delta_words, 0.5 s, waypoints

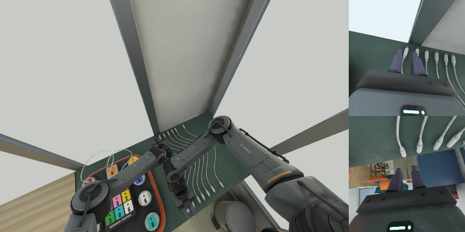R 80 783 -63, 33 70 -64, 88 0 47, 26. L -127 791 336, -37 64 67, 87 0 49, 26. Base. Camera 1671, 0 82 57, 100 0 0

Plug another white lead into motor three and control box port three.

R left 11 down 41 away 18 tipright 1 L left 13 down 33 away 19 cw 9 B500500500
